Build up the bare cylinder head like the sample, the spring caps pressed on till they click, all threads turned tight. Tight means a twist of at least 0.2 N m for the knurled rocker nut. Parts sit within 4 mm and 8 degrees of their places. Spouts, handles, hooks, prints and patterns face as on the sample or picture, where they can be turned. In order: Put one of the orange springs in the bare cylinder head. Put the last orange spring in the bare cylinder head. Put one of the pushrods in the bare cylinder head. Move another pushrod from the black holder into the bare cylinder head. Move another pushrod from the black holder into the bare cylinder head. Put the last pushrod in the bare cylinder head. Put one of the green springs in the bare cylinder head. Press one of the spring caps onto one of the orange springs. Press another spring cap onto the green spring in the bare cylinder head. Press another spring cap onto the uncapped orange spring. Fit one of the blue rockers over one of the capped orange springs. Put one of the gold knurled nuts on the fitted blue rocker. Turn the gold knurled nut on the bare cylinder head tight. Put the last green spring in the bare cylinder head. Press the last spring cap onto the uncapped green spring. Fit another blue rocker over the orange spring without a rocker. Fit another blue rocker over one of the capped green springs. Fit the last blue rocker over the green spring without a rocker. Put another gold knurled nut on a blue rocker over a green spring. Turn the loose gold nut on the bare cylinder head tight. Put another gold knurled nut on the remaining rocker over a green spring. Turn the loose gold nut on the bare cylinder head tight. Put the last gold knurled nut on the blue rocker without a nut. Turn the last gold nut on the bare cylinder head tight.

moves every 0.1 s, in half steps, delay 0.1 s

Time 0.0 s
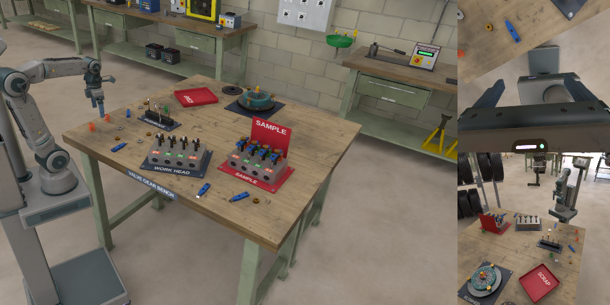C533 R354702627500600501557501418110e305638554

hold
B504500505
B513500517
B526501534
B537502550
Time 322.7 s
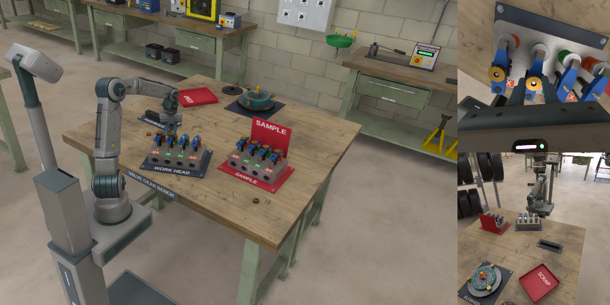C533 R441735638500600500600500509029e391647571

R500500498500604498500e471510518
R500500498500604498500
R500500498498604498500
R500500498498606498500
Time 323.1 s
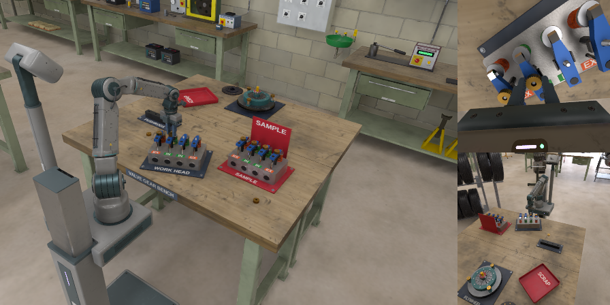C533 R441735638500600501576501435029e386649574

R500500498498606498500e466520523
R498500498498604498500
R498500498498604498500
R498500498500604498500
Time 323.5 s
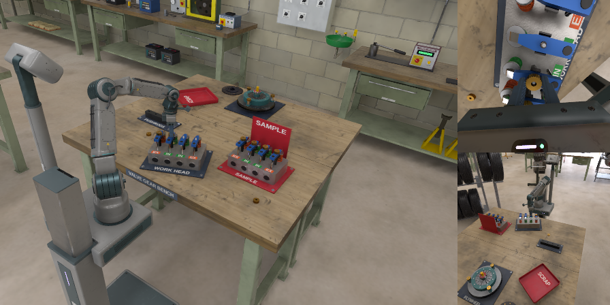C533 R441735637500600500507500400029e380653579

R498500498500604498500e465528529
R498500500500604500500
R498500500500606500500
R500500500500606498500e469536532
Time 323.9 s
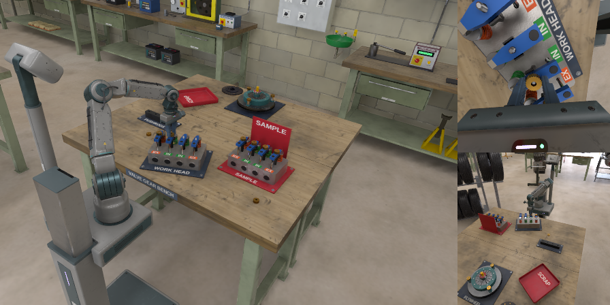C533 R441735637500600500434500425029e373658584

R500500500500604498500
R500500500500604498500
R500500500500604498500e475542531
R500498500500604498500
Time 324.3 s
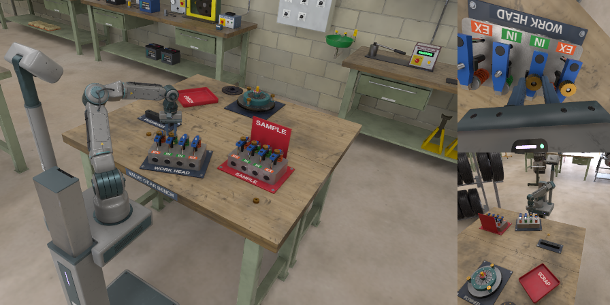C533 R441735637500600500400500495029e367666591

R500498500500602498500
R500498500500586498500
R500498500500566498500
R500498500500536498500e492520514
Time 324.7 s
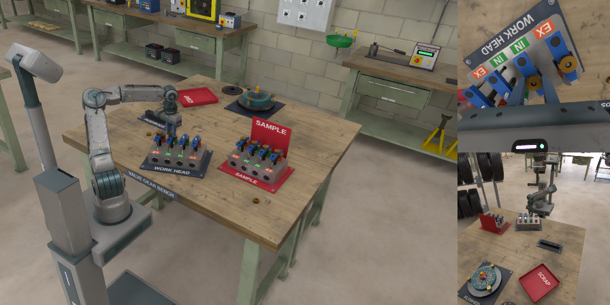C533 R440735637499600500422499563029e363674596

R502498500500512498500
hold
hold
R500498500500474500510
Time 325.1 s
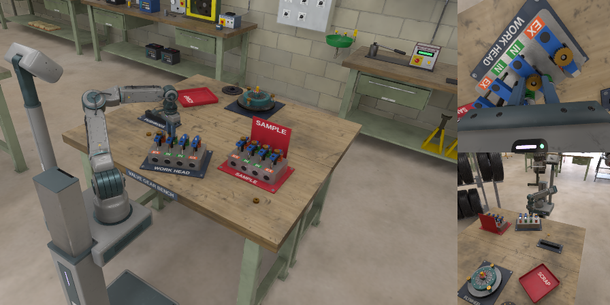C533 R440735637500600501434499575029e362676598

R500498500500444500500
R502498500498418500500
R502498500498402500500
R500498500500394500500e517462472
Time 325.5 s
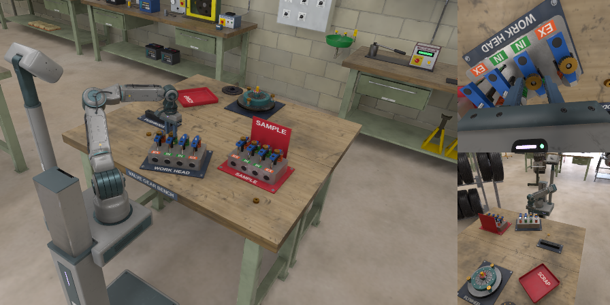C533 R440735637500600500411500546039e364672595

R500498498502390500500
R500498500500390500500
R500498500500392502500e527466470
R500500500500392502500
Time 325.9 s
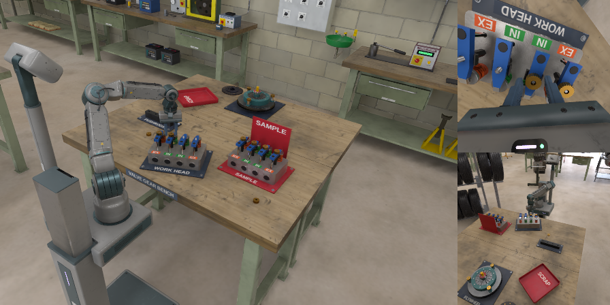C533 R440735637500600500406500466039e369663588

R500500500500390500500
R500498500500390500500
R502498498500392502500e532474474
R500500500500392502500
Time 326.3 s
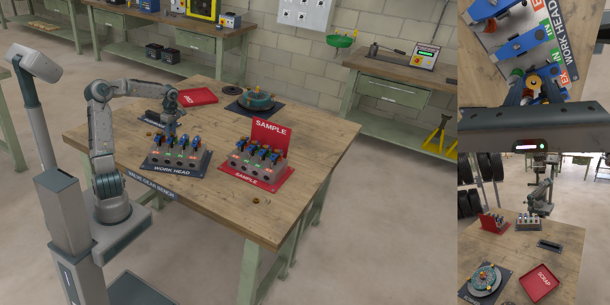C533 R440735637500600500461500408039e376656581

R500500500500390500500
R500500500500390500500
R500500500500392502500e527486483
R500500500498392502500
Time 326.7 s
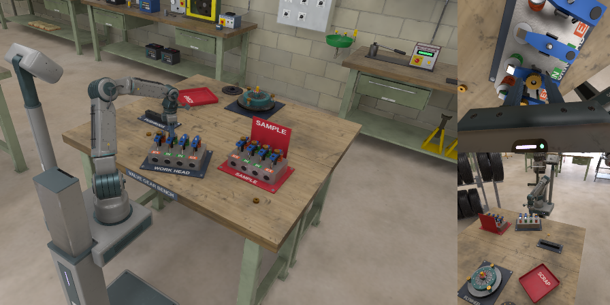C533 R440735637500600500542500409039e383651576

R500500500500392500500
R500502500500392500500
R500502498500390502500
R500502500500390502500e520492488
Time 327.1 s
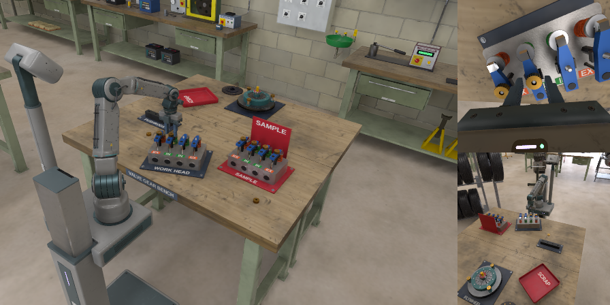C533 R440735637500600500595500468039e389648572

R500502500500394500500
R500502500500412500500
R500500500500438500486
R502500500500490500500
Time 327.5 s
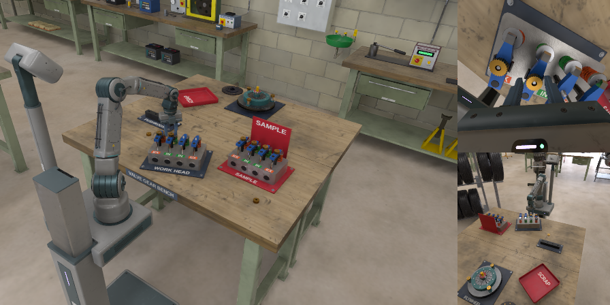C533 R440735637500600500590500543039e393647570

R500500500500540500500
R500500498500576500500e482506512
R500500498500596500500
R500500498500602500500
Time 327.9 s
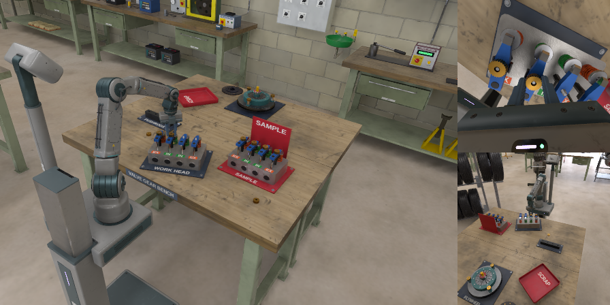C533 R441735637500600500597500524029e392647570

R500500498500604498500
R500500498500604498500e473512517
R500500498500604498500
R500500498500604498500
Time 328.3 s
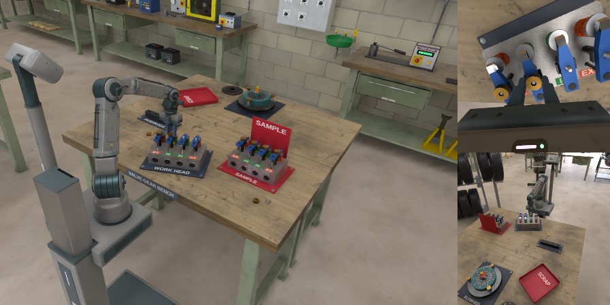C533 R441735637500600500586501449029e387649573

R500500498498604498500
R500500498498604498500e468518524
R500500498500604498500
R500500498500604498500
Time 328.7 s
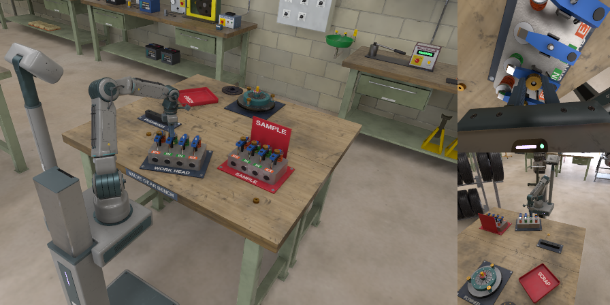C533 R441735637499600500524501403029e381652577

R500500498498604498500e465528529
R500500500498604498500
R500500500498604498500
R500500500500604500500e469532530
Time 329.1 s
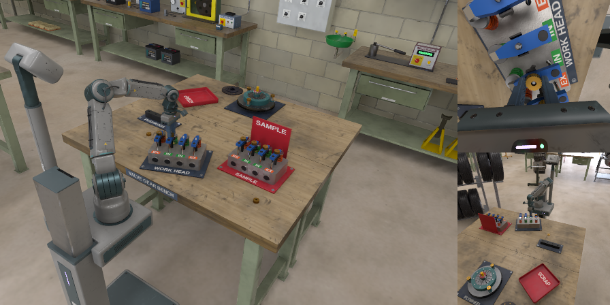C533 R441735637500600500448500414029e374657583

R500500500500604500500
R500500500500604498500
R500500500500600498500
R500500500500584498500e479536526
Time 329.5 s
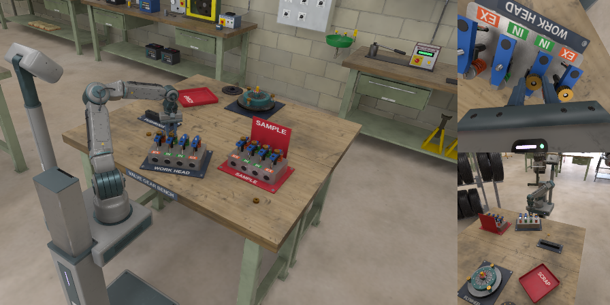C533 R441736637500600500403500476029e368664589

R500500500500564498500
R500500500500536498500
hold
R500498500500502498500
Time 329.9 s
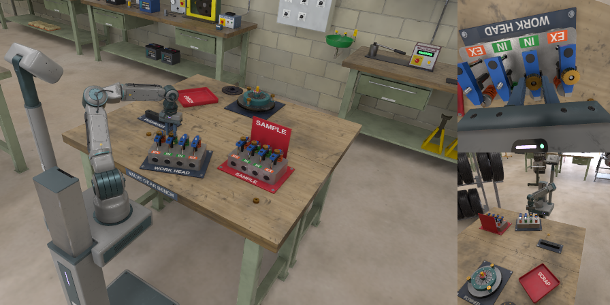C533 R440736637500600500403500524029e365670593

hold
hold
R500498500500474500511
R500498500500446500500
